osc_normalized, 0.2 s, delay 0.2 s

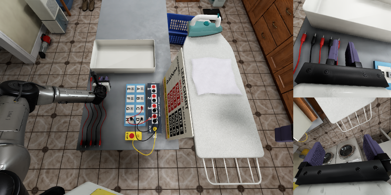R 355 -376 477, 0 0 -100, 0 -100 0, 94. L 538 409 78, 83 28 -48, 33 -94 1, 21. Head 17 69. Camera 213 16 850, 34 11 -93, 30 -96 0

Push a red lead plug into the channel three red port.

[0.000, 0.000, 0.000, 0.000, 0.000, 0.000, -1.00, -0.001, 0.005, -0.045, 0.000, 0.000, 0.000, 0.56, 0.000, 0.000]
